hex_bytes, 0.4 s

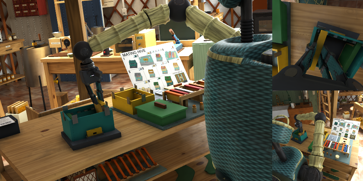R -230 484 1589, 15 99 1, -89 14 -44, 18. Base. Camera 654, -3 28 96, 99 10 0

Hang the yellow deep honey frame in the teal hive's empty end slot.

7E2825936800800800EB4800800800
